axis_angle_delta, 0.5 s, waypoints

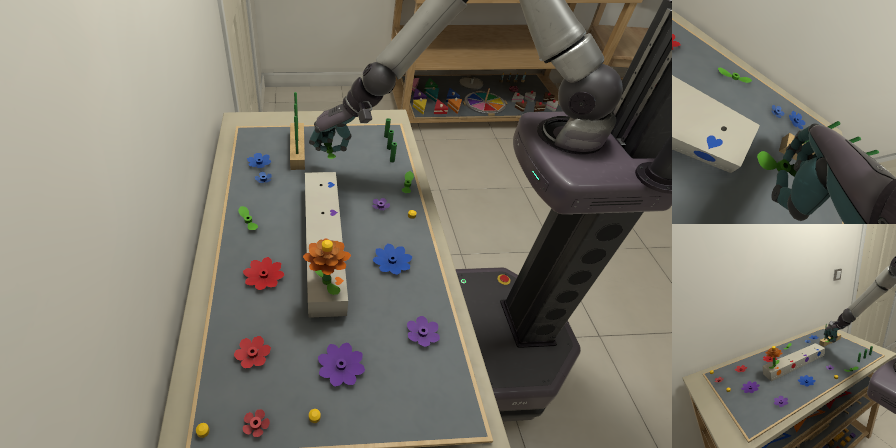R 586 -160 87, -1 0 -100, 99 -13 -1, 4, tips 17 32 106, 18 60 108, 6 44 68, -10 41 60, -21 40 55. Base. Camera 646 812 819, -6 -69 -72, -100 6 2

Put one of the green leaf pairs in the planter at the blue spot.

position: 4.3 8.9 0.2; rotation: 0.02 -0.02 1.00 17.3; gripper: 0.3; thumb: 0.0 0.1 0.0; index: 0.0 -0.2 -0.1; middle: 0.0 0.0 0.1; ring: 0.0 0.0 0.0; little: 0.0 0.0 0.0
base: 0.0 0.0 0.0
